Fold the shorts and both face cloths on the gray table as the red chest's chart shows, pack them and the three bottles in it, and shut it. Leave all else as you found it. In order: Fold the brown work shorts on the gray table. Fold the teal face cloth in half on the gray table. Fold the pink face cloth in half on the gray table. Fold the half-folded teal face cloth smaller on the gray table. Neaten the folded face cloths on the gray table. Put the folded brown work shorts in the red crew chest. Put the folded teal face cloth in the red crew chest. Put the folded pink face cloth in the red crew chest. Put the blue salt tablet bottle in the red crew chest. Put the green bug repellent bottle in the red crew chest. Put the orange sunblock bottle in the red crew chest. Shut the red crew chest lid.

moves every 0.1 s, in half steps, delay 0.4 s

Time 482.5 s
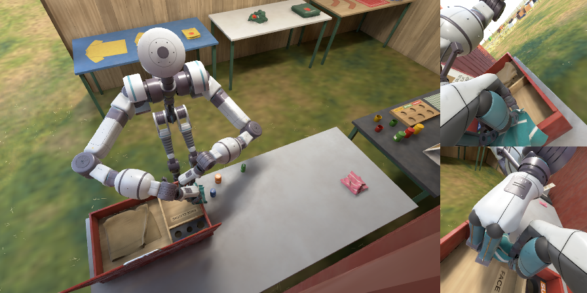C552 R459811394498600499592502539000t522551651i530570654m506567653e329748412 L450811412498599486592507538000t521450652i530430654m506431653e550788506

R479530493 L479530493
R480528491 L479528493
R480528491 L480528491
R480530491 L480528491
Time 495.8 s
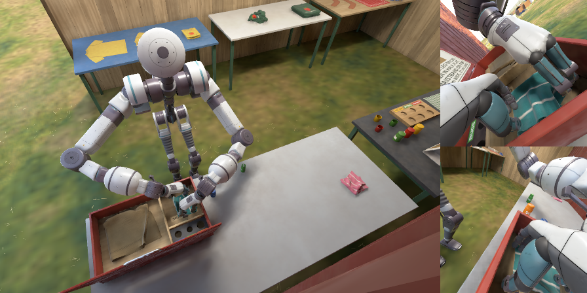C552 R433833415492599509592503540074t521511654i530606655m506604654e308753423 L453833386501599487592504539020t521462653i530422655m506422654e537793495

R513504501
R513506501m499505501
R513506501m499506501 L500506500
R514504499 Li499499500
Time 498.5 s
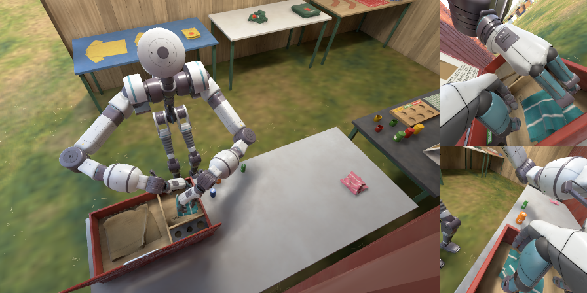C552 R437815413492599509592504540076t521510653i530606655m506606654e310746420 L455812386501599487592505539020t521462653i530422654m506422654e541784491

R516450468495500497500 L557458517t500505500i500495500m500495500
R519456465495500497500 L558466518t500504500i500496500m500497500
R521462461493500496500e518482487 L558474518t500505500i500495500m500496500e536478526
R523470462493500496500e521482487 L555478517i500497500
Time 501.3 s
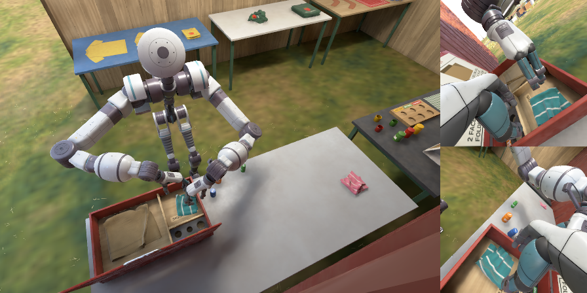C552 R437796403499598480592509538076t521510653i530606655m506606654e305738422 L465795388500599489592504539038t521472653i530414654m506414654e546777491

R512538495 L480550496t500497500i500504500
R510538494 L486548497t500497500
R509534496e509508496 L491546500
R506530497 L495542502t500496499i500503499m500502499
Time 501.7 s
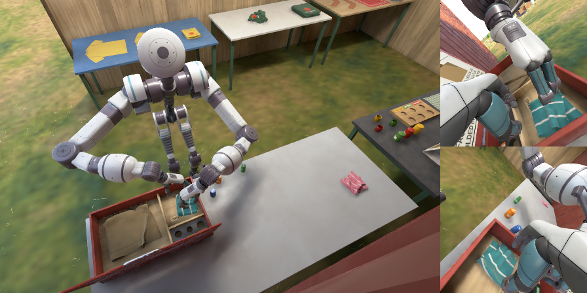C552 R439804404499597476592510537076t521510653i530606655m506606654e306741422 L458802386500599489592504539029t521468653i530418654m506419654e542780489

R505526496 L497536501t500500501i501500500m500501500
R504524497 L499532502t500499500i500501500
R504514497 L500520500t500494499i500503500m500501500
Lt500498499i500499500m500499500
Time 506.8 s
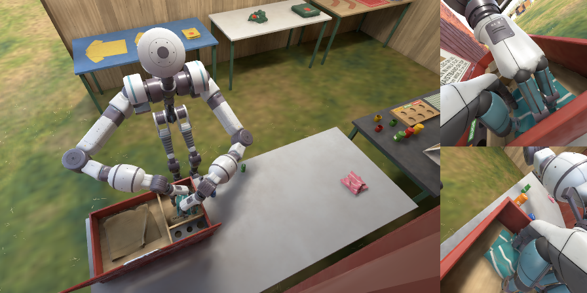C552 R443831401499597476592510537076t521510653i530606655m505606654e312752421 L454833385501599489592504539020t521462653i530422654m506421654e536792494

hold
R499504497
Lt501500500i500499500
R498504499 Lt501496500i500501500m500501500
R496504503 Lt501493498i500504499m500502499
R494504506 Lt501491498i500505499
R492504510
R492506510 L498506499t501497500m500501500
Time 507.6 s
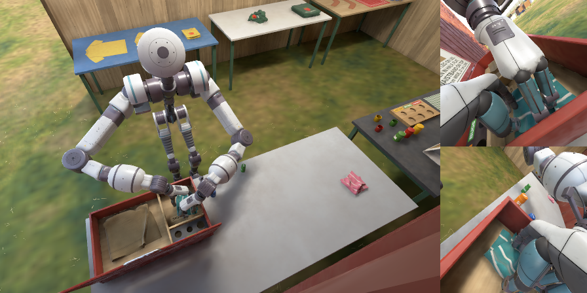C552 R443831401500597476592510537076t521510653i530606655m505606654e311752421 L454833385501599489592504539021t521462653i530421654m506421654e536792494

R492506510i501500499 Lt501500500i500501500
R493506512 L501508498i500499500
R493506512 Lt500502501m500500501
R492506510 Lt500503501i500498501
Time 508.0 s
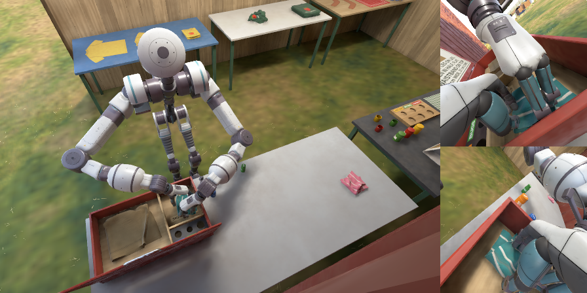C552 R442831402500597476592510537076t521510653i529606655m505606654e310752421 L454834385500599489592504539011t521455651i530425653m506423653e536793494

R492506510i501499501 Lm500499501
R492506510i501499501 Lt500504501
R492506510
R493506508
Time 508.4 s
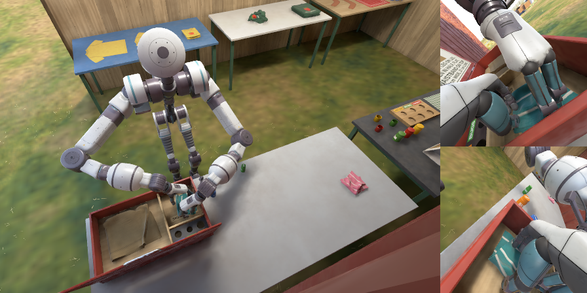C552 R441832404500597475592509537076t521510653i529606654m505606654e309752422 L454834385500599489592504539011t522455651i530425653m506424654e536793494

hold
hold
Ri502499501
hold
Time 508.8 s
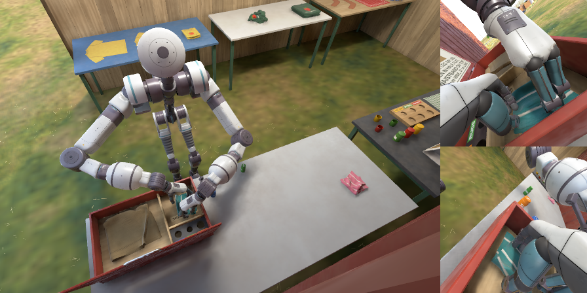C552 R439832406500597475592509537076t521510653i529606654m505606654e307752423 L454833385500599489592504539012t522456652i530425654m506423655e536793494

R498500504 L501500498
R497490505 L501486498
R497476505i502500500 L501466498t499503501
R498464504 L500448500i500499500
R498458504i499501499 L501440503t499503501i500498500m500499500
R498456504 L504436502
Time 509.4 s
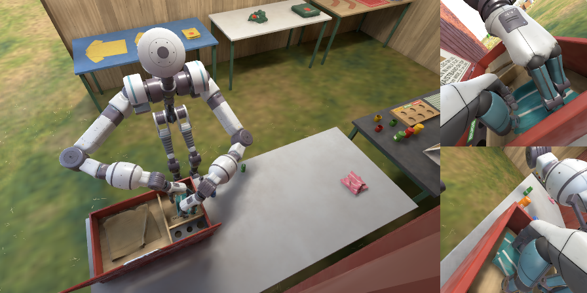C552 R439831406500597476592509537075t521510653i530605655m506606654e307752423 L454833385500599489592504539014t522458652i530424654m506423655e536792494

R499452502 L509432500t500502500
R497448501 L511428504
R496446500e494472499 L520430509503500499500
R497444496e495470497 L531428510
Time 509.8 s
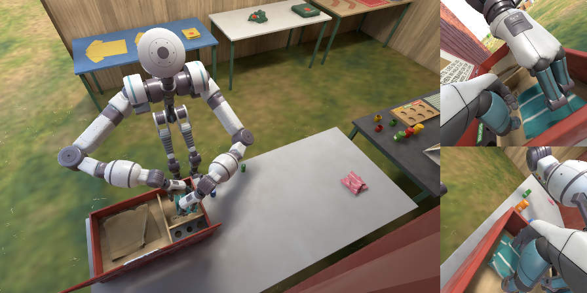C552 R438824407499597475592510537075t521510653i531605655m506606654e305749423 L454823385500599489592504539018t521461653i530422654m506422655e538788492

R500444496502500501500 L542436514
R502446492506500501500 L551446519
R505444487511500501500 L559454521t500504500i500496500m500496500
R507446483515500501500 L564460521t500505500i500495500m500495500e542474528
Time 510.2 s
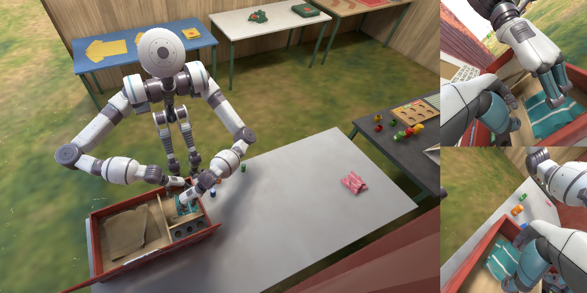C552 R438813407499597475592510537076t521510653i530606654m506606654e304743423 L457808386501599489592504539020t521462653i530422654m506422655e542782491

R509452480515500501500 L565470522t500503500i500497500m500497500
R510456474515500501500 L564474521t500505500i500496500m500495500
R514462471515500501500 L559482521t500503500m500497500
R516470470515498501500e531490481 L556486519t500506500i500494500m500494500
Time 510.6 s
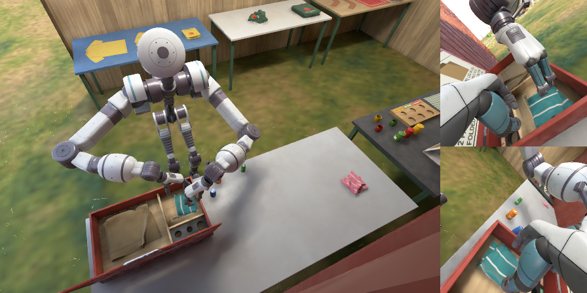C552 R438802405499598480592508538076t521510653i530606654m506606654e305740422 L468797390501599489592504539024t521464653i530420654m506420655e549777495

R515478472514498503500 L549488518t500502500i500498500m500498500
R515482472512500502500 L544490515t500505500i500496500m500496500
R511490481511500501500 L532494513t500507500i500494500m500494500
R506496489 Lt500510500i500491500m500491500
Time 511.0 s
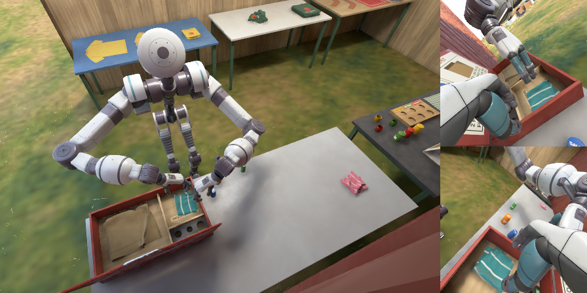C552 R440794401499599490592505539076t521510653i530606654m505606654e309739420 L479792394501599489592504539032t521468653i530416654m506415655e555775500

L502498501t500509500i500491500m500491500
hold
hold
hold
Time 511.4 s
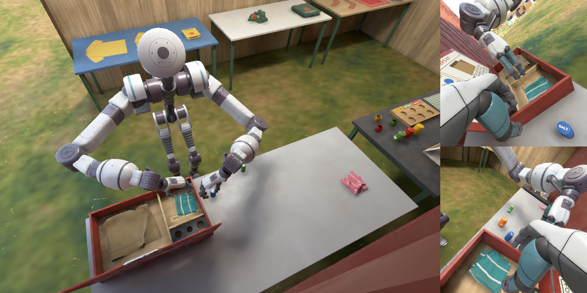C552 R443790397497600499592503540076t521510653i530606654m505606654e314738416 L488790398501599489592504539043t521473653i530411654m506410655e559773505

hold
B500502500
B500503500
B500505500
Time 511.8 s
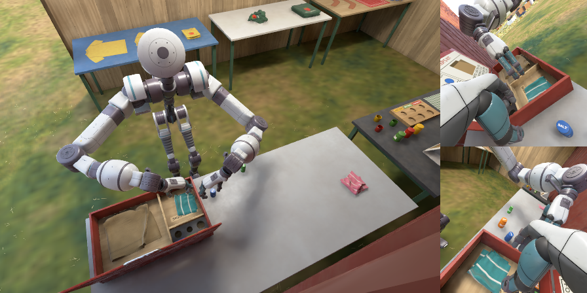C552 R443790396497600499592503540076t521510653i530606654m505606654e315738416 L488790398501599490592503539060t521482653i530402654m506402655e559773505

B501506500
B501508500
B501510500
B501511500
B501513500
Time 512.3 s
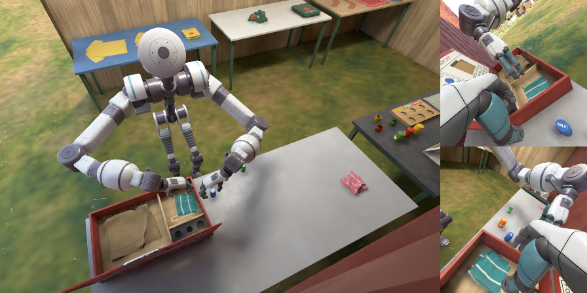C552 R444790397497600499592503540076t521510653i530606654m505606654e317738417 L490790398501599490592503539060t521482653i530402654m506402655e561773506

B501514500
B501516500
R500500500 B502518500
B502519500
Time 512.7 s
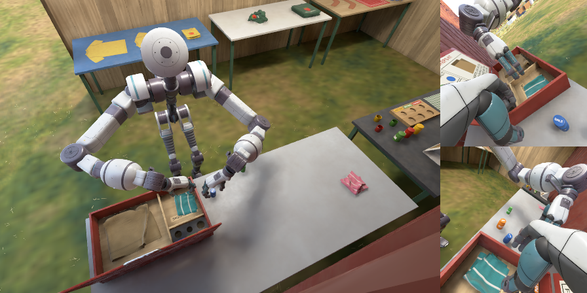C552 R448790398497600499592503540076t521510653i530606654m505606654e320738417 L493790399501599490592503539060t521482653i530402654m506402655e564773507

B502520500
B502522500
B502524500
B502525500
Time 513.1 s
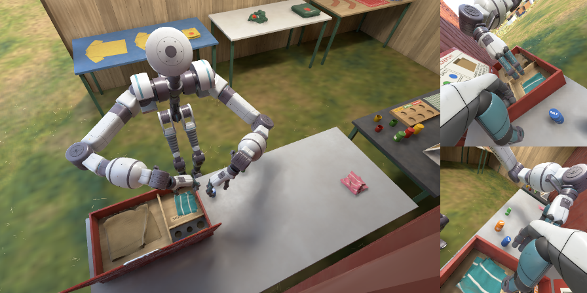C552 R454790400497600499592503540076t521510653i530606654m505606654e326738420 L499790401501599490592503539060t521482653i530402654m506402655e570773509

B502526500
B502527500
B502529500
B502530500
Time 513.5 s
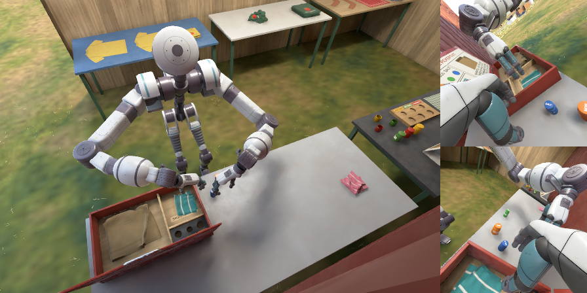C552 R463790403497600499592503540076t521510653i530606654m505606654e336738423 L509790404501599490592503539060t521482653i530402654m506402655e581773512

B503531500
B503532500
B503534500
B503535500
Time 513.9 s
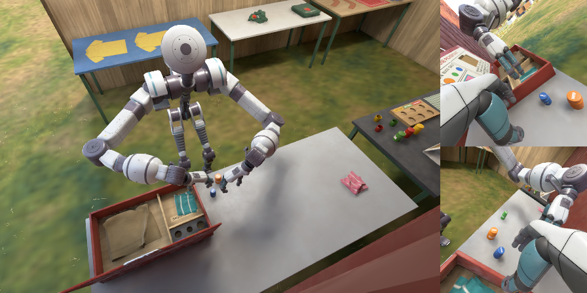C552 R474790407497600499592503540076t521510653i530606654m505606654e347738427 L519790408501599490592503539060t521482653i530402654m506402655e592773516

B503536500
B503536500
B503537500
B503538500
